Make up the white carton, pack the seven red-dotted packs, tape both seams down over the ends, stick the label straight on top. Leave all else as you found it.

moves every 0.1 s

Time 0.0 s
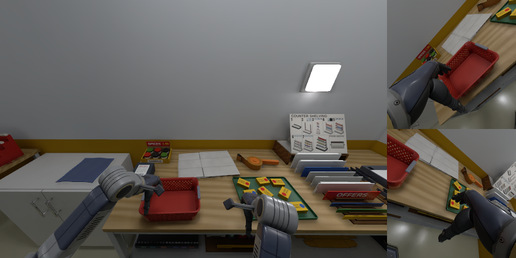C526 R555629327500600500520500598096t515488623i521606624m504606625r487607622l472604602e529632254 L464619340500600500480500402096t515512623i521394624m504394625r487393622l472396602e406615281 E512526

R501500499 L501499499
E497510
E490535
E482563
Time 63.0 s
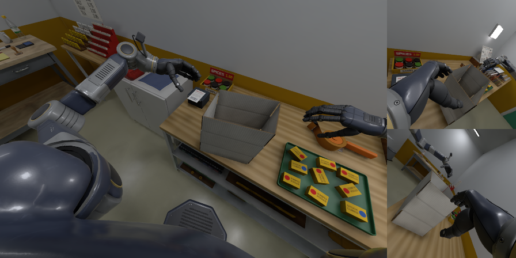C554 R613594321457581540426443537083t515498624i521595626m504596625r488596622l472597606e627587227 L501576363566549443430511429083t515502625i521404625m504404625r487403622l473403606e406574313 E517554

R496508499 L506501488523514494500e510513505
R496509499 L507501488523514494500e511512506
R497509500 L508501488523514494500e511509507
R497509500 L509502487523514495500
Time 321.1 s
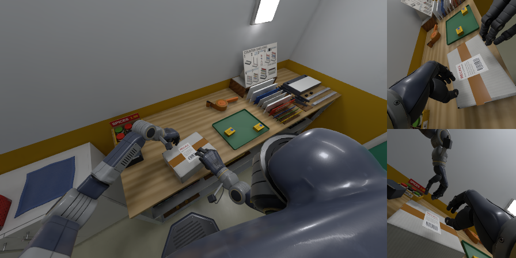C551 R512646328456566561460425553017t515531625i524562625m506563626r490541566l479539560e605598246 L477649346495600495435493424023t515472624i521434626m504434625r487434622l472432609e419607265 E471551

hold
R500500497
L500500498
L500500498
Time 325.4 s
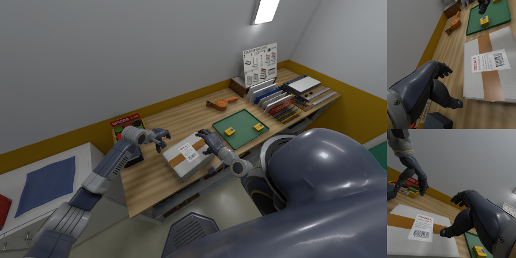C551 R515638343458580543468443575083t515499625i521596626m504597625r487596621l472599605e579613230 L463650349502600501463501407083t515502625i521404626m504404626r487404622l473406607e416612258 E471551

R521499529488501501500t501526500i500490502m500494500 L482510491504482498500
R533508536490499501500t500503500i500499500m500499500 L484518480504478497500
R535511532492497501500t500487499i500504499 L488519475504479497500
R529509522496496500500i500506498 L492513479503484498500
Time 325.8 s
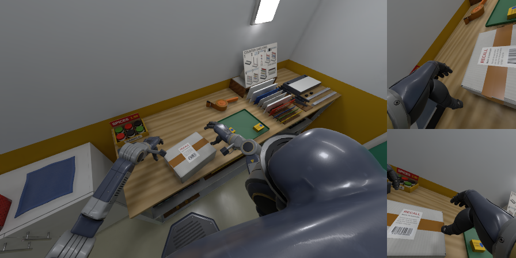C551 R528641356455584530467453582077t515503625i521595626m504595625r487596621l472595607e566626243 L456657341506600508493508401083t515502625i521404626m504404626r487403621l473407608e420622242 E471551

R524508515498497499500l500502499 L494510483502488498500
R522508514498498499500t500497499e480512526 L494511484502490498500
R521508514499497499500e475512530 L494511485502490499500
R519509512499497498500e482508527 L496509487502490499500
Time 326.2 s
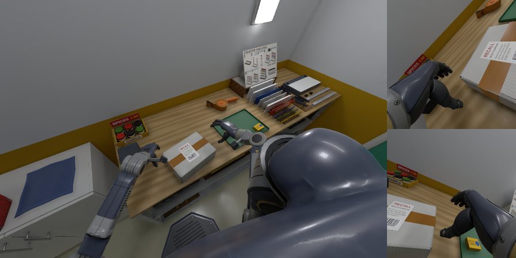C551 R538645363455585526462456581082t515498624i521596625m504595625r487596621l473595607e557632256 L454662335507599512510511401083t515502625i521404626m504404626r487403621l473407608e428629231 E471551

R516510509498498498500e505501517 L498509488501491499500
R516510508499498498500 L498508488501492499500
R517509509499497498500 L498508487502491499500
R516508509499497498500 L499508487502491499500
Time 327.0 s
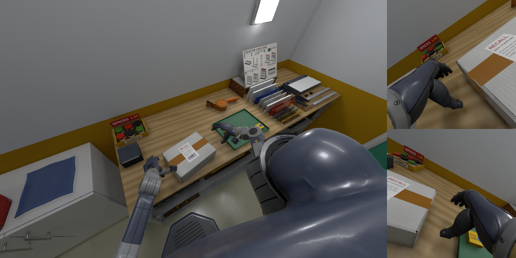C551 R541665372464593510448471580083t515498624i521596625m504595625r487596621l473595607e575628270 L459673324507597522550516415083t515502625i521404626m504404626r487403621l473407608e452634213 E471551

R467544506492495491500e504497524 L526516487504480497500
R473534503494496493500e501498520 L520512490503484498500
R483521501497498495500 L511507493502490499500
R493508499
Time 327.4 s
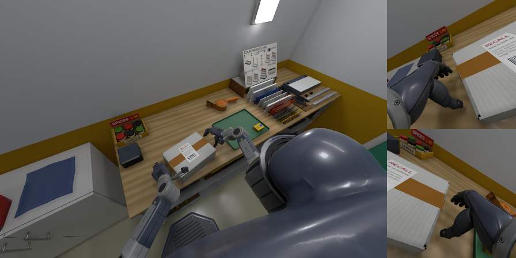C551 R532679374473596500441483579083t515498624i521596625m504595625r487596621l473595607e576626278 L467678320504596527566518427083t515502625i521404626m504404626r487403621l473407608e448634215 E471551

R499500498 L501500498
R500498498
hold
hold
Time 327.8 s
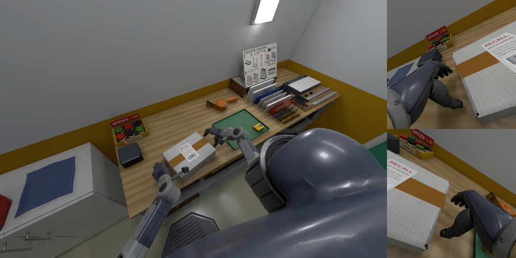C551 R532678374472596501442482579083t515498624i521596625m504595625r487596621l473595607e576626279 L467678321504596527566518427083t515502625i521404626m504404626r487403621l473407608e447634216 E471551

hold
R499499500 L498499500
L498499500
hold
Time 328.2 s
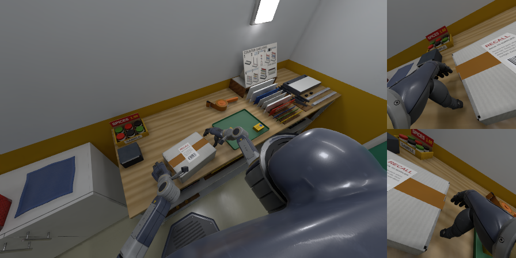C551 R531678374472596501442482579083t515498624i521596625m504595625r487596621l473595607e576626279 L467678321504596527566518427083t515502625i521404626m504404626r487403621l473407608e447634216 E471551

hold
R491499491 L506500504
R484499484500501500500 L512500509
R485499487 L511499509500501500500
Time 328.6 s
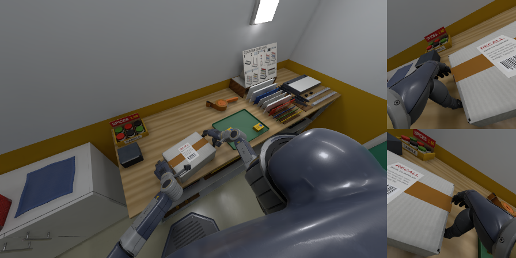C551 R527678370472596501442482580083t514498624i521596625m504595625r487596621l473595607e574628275 L470678324504596527566518427083t515502625i521404626m504404626r487403621l473407608e440633224 E471551

R490498492 L508499506e489495521
R493499493 L506499504
R493499493t504500501 L507499503
R493499494t506500501i502500500 L506499502
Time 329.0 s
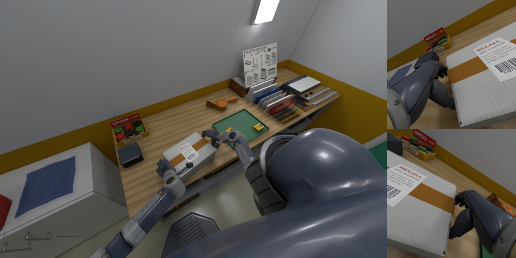C551 R526678369473596502443482580083t509498624i518596625m504595625r487596621l473595607e572629273 L472678326503596527567518428083t511502624i517403625m504404626r487403621l473407608e437632231 E471551

Rt508500501 Lt504501500i503501500
R493500495t510500500 Lt506501500
Rt511500500i504500500 Lt507501500i504501500
Rt512500500 Lt508501500i505501500
Rt513500501i505500501 Li506501500
R493496495t514500501 L504496501t509501500
R491478498t514500501i505499501e501500503 L502478504t510501501i507501501
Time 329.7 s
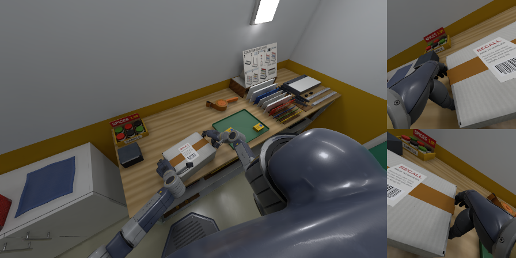C551 R527678369473596502443483580083t511498624i519596626m504595625r487596621l473596607e572629273 L472678326503596526567517428083t511502624i518404625m504404626r487403621l473407608e437631231 E471551

R488461503499500501500t514500500i506499500 L500460510501503499500
R483466512499501501500t515501501i506500500 L494464522501504499500t511501501i507501501
R477480521499502501500 L487477534501505499500t511501500i508501501
R473491529499502501500t515502501 L483488543501506499500t512501500e483485532
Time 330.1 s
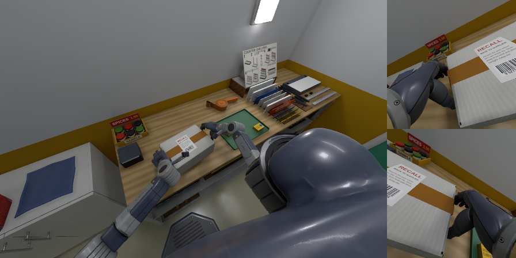C551 R523665377474597503445483582084t513497624i520595626m504595625r487596621l473596607e577626282 L466666335504597526565517426083t512502625i520404625m504404626r487403621l473407608e433629239 E471551

R471496531499503502500t515502500i506501500 L482494546502506499500t506499501i503502501e484482533
R472497526t510501500i504500500e502486537 L485496540502505499500t503494501i501505500m500502499
R476496517500501502500t504505501i501498500m500499500e522468541 L490495531502505499500t503490502i501507501m500503500
R485496506500501501500t502510501i500495500m500498500e531459538 L493495526502505499500t505486501i503509501m500504500
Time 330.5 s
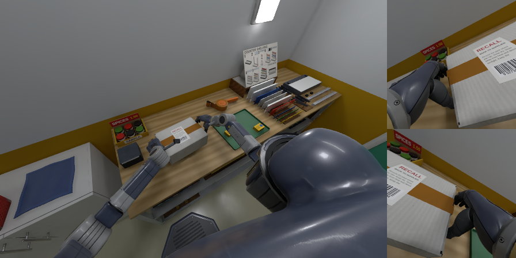C551 R515665390473596503449483584083t512498624i519596625m504595625r487596621l473596607e583616299 L457665351506597525562516423080t509500625i517404625m504406625r487403621l473407608e428622249 E471551

R493498498t503507501i502496501e517474521 L497495520t506489501i504508501m500502500
Rt504503501i503497501e503492507 L501496510502503500500t506495501i504505501
R492497494t503499500i504498501m500501500 Lt507501500i503501500m500498500
R491497494t503498500i505499500 Lt507503500i503500500
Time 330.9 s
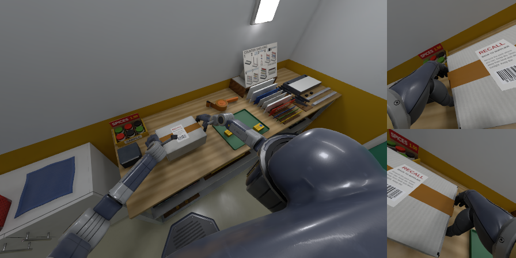C551 R515665391473596504451483585076t512503625i516595625m504594625r487596621l473596607e587610304 L455665357506596526560517422070t508493625i518408626m504408625r487403621l473406607e427620253 E471551

R491497494500498501500t503498500 Lt507504500i503499500m500498500
Rt503497500 Lt507505500i503498500
Ri505500501m500501500 Lt507505500m500499500
R494503493 L507502498t507505500i503497500
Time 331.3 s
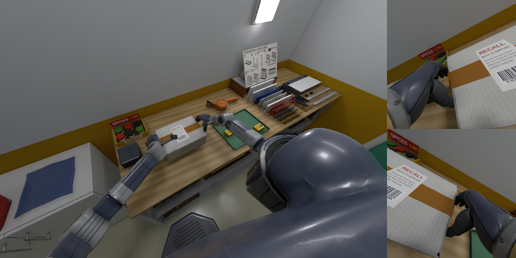C551 R515665391473596504451483585078t511502625i516595625m504595625r487596621l473596607e587610304 L455665357506596526560517422073t508495624i518408626m504406625r487403621l473406607e427620253 E471551

R495513489 L508512494t507505500m500499500
R496518487 L509518493
R497518488t504497500 L509518493t507505500
R496515489 L509514495
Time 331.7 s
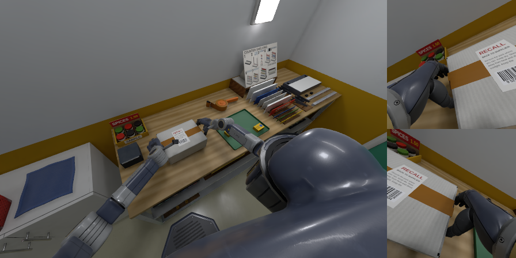C551 R516672389473596504451483585078t511501625i516595626m504595625r487596621l473596607e586613301 L456672354506596526560517422074t508496624i518409626m504405625r487403621l473406607e429622251 E471551

R494511491t504498500 L507511497
R495506493t503501500i505499500 L505505497
R497501495t504502500 L502500496
R503497497 L497497492t507505500
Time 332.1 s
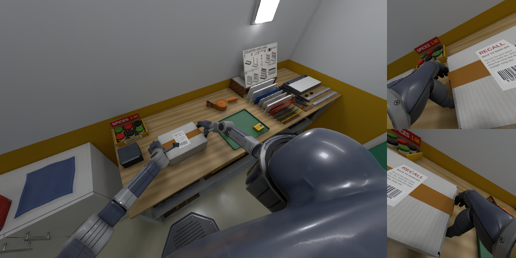C551 R517676388473596503451483585079t512502625i517595625m504595625r487596621l473596607e586614300 L456676353507596526560517422076t509497624i518408626m504405625r487403621l473406607e429623249 E471551

R513491500t503500500 L490492486
R518480500t501498500i502500500 L489481483
R516467495t500495500i500502500m500501500 L495468482t501502500i501499500m500499500e493503487
R511458489i500502500e517491490 L502459483e493500494
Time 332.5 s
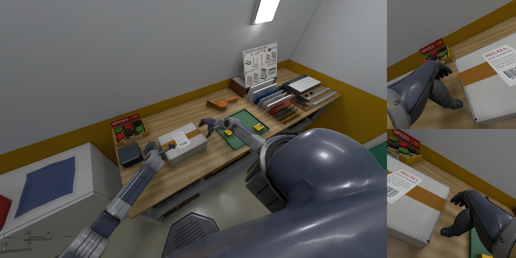C551 R523668387472596503449483584080t515500625i521595625m504595625r487596621l473596607e591610298 L453667347507596527559518421082t515501624i521405626m504405625r487403621l473406607e427625242 E471551

R509454487e511497486 L505455484i500499500e495499498
R508458488e508498488 L505459486
R505468490e505498493 L503468490
R503481494e501501496 L501481494
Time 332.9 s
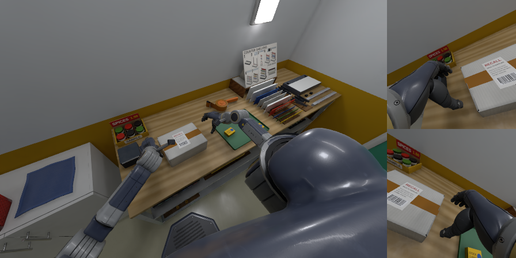C551 R527651383473596503449483584084t515497625i521596625m504596625r487596621l473596607e595609293 L455650342507596527559518421083t515502624i521404626m504404625r487403621l473406607e425625242 E471551

R501492497 L500492497
hold
R499499499
hold
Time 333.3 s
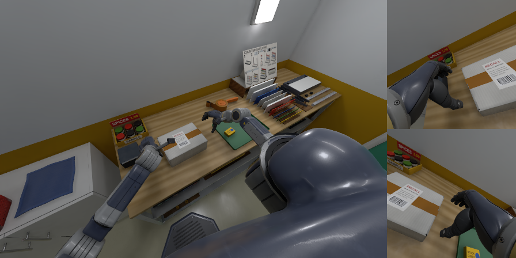C551 R527649382472596503449483584084t515497625i521596625m504596625r487596621l473596607e595610292 L456648341507596527559518421083t515502624i521404626m504404625r487403621l473406607e425625242 E471551

hold
hold
L501499498
hold
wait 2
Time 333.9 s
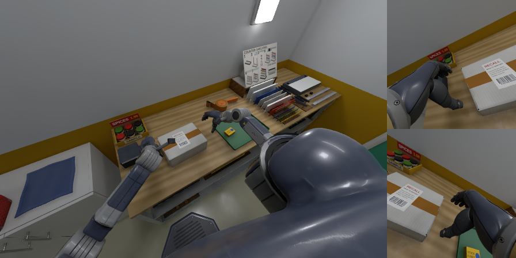C551 R527649382472596503449483584084t515497625i521596625m504596625r487596621l473596607e595610292 L456648341507596527559518421083t515502624i521404626m504404625r487403621l473406607e425625242 E471551

R503488493502499500500 L506506480499510506500
R507477487504497500500 L513511462499520513500
R507476486504497499500e504501488 L514510460500519513500
R506481488503497499500e497507490 L512507467500516510500
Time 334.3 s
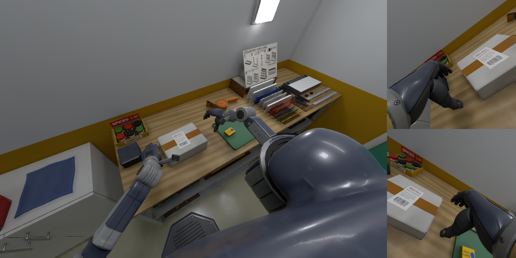C551 R530642379473596506447479582084t515497625i521596625m504596625r487596621l473596607e597609288 L460652329499597525538524410083t515502624i521404626m504404625r487403621l473406607e429630227 E471551

R505484491502497500500e498505492 L511507473499515509500
R505484492502498500500 L511507475500515509500e485496481
R505483491503498500500 L511508471500515510500e458484496
R505480489503497500500 L511511467499516511500e451478504
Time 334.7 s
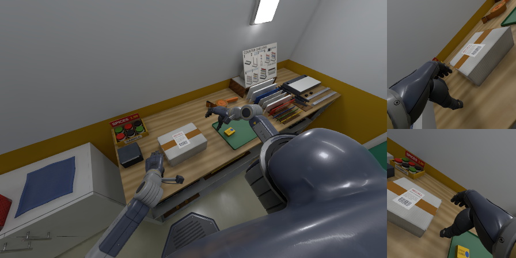C551 R532634375473596509444476579084t515497625i521596625m504596625r487596621l473596607e597610284 L465655318490596527512528405083t515502624i521404626m504404625r487403621l473406607e422628219 E471551

R507474485504496499500 L517513466498519512500
R511468482505496499500 L525514468498522513500
R515460478506495500500e508494486 L534515478499523515500
R516455476507494500500e502501486 L542516491499523515500
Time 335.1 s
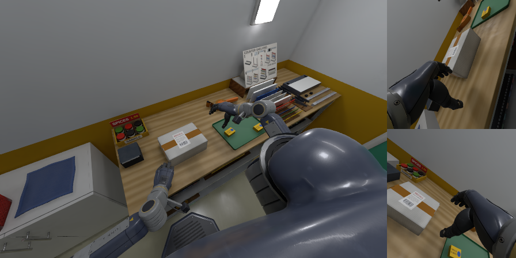C551 R537620368473595515439471573084t515497625i521596625m504596625r487596621l473596607e601607279 L475661306480593530475525406083t515502624i521404626m504404625r487403621l473406607e412622224 E471551

R515458478507494499500e503498489 L542517502499523515500
R512464481506495499500e507493492 L537517511499523515500
R508474486504496500500e507492495 L528519523499523514500e523508518
R504483490502497500500e504494497 L521521532499523514500e517501527
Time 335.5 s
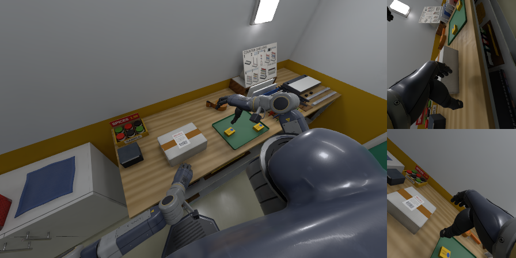C551 R542604361472594522433465565084t515497625i521596625m504596625r487596621l473596607e603605274 L491669311470588537439513422083t515502624i521404626m504404625r487403621l473406607e422626233 E471551

R503487492501498500500e503496498 L517521536500524514500
R503488492502498500500 L517520538500524514500
R504488492502498500500 L517519540500523514500
R504487493502499500500 L518518538500523513500
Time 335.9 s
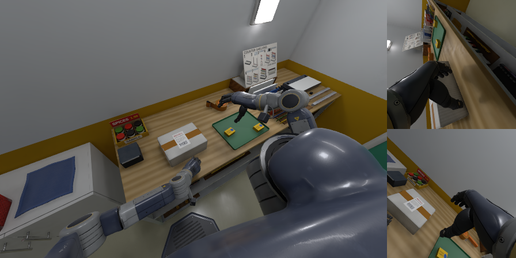C551 R544599358472593523431463562084t515497625i521596625m504596625r487596621l473596607e605604272 L499679328466581548414495449083t515502624i521404626m504404625r487403621l473406607e427619255 E471551

R503489493501499500500 L515513531500519511500
R502492494501499500500 L510508523500513508500
L504504512500507503500
L500500503
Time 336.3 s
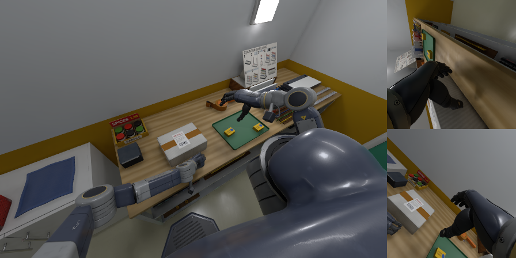C551 R545596356472593525430462561084t515497625i521596625m504596625r487596621l473596607e605602271 L504684338467577555407483468083t515502624i521404626m504404625r487403621l473406607e432611269 E471551

hold
R499499498
hold
hold
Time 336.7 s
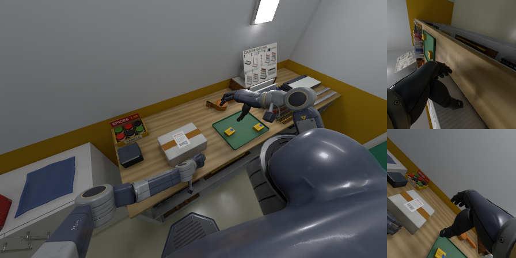C551 R545596356472593525430462561084t515497625i521596625m504596625r487596621l473596607e606602272 L504683339467577555407483468083t515502624i521404626m504404625r487403621l473406607e432611269 E471551

L500499500
R501499498
hold
hold
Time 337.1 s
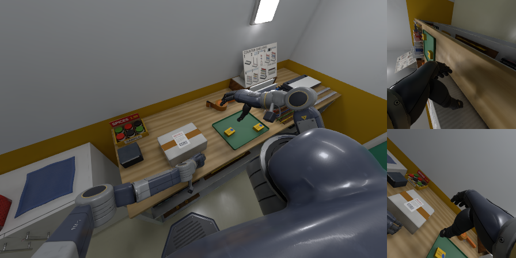C551 R545596356472593525430462561084t515497625i521596625m504596625r487596621l473596607e605602271 L504683339467577555407483468083t515502624i521404626m504404625r487403621l473406607e432610269 E471551

L495503507
L490506515
L488505519500499500500
L487503521
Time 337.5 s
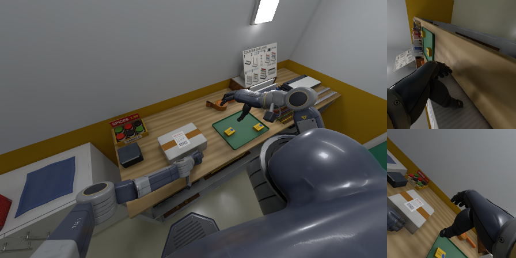C551 R545596356472593525430462561084t515497625i521596625m504596625r487596621l473596607e605602272 L501685345467577555407483467083t515502624i521404626m504404625r487403621l473406607e433609271 E471551

L484501524e504486514
L481501527l499497499
L481500528l499497499
L482500527t499500500l499497499
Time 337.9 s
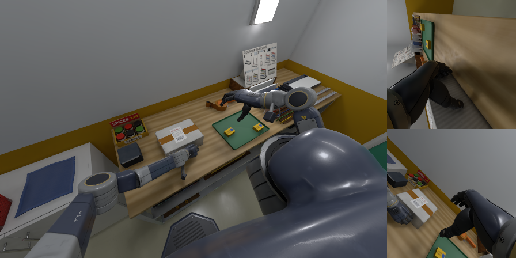C551 R545596356472593525430462561084t515497625i521596625m504596625r487596621l473596607e605602272 L494686357467577555407483467083t516502624i521404626m504404625r487403621l473404606e435603277 E471551

L483499525l499498499
L484499524t498500500r500501500
L487497519t498500500
L491494512e506496504
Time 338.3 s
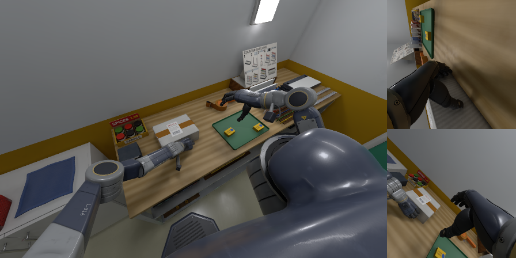C551 R545596356472593525430462561084t515497625i521596625m504596625r487596621l473596607e605602271 L487686368467577555407483467083t515502624i521404626m504404625r488403621l473403606e441596283 E471551

L499490500500500500500
L506486486r500501501
L511480480r500500501l500499499
L510468482t501500500
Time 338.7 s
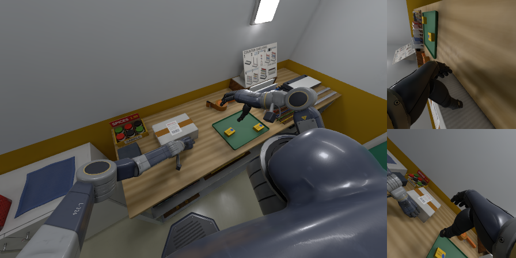C551 R545596356472593525430462561084t515497625i521596625m504596625r487596621l473596607e605602271 L489680364467577555407483467083t514502624i521404626m504404625r488404622l472404607e435595282 E471551

L507457486
L506451489r500500499l499498499e480478504
L505451490e484475506
L503461492e488479504
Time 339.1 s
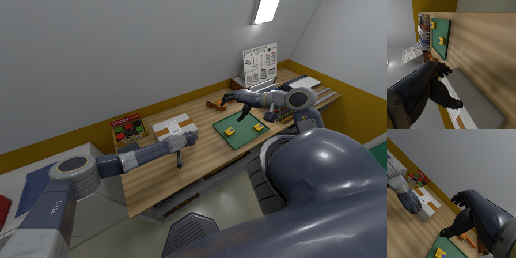C551 R545596356472593525430462561084t515497625i521596625m504596625r487596621l473596607e606602271 L492659360467577555407483467083t515502624i521404626m504404625r488404621l473406607e425587282 E471551

L502472494e494486503
L501486496e498493502
hold
L500500499
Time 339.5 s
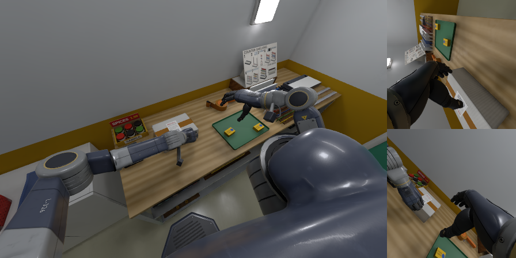C551 R545596356472593525430462561084t515497625i521596625m504596625r487596621l473596607e606602271 L492652358467577555407483467083t515502624i521404626m504404625r488404621l473406607e423583283 E471551

hold
B500501500
B500505500
L499499498 B501514500
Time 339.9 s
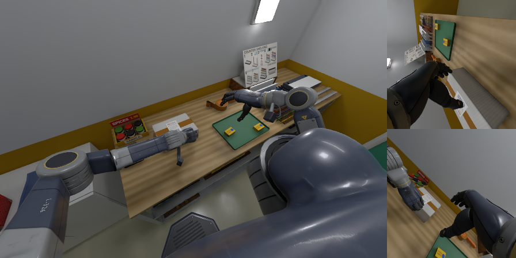C551 R545596356471593524430462561084t515497625i521596625m504596625r487596621l473596607e605602271 L492652358466577555407483467083t515502624i521404626m504404625r488404621l473406607e423583283 E471551

B501524500
B501533500
B502540501
B503547501
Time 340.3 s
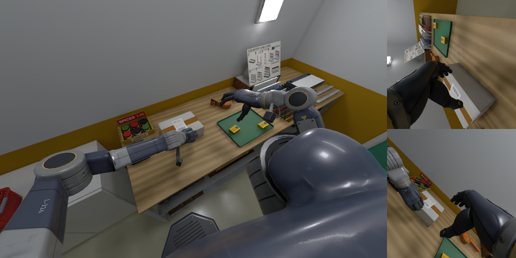C551 R544596355472593525430462561084t515497625i521596625m504596625r487596621l473596607e605602271 L491652358466577555407483467083t515502624i521404626m504404625r488404621l473406607e421583282 E471551

B503554501
B502559501
B503562501
B503565500
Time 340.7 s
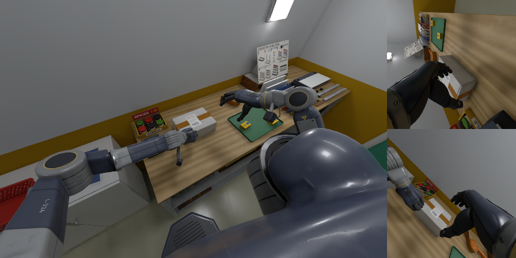C551 R545596356472593524430462561084t515497625i521596625m504596625r487596621l473596607e605602271 L492652358467577555407483467083t515502624i521404626m504404625r488404621l473406607e422583283 E471551

B503566500
B503567501
B503566501
B503563501
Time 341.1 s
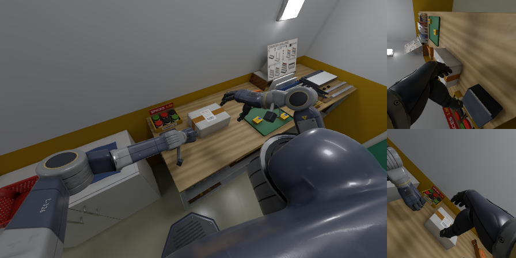C551 R545596356472593525430462561084t515497625i521596625m504596625r487596621l473596607e606602272 L493652359467577555407483467083t515502624i521404626m504404625r488404621l473406607e423583283 E471551

B503559501
B503554501
B502548501
B502541500
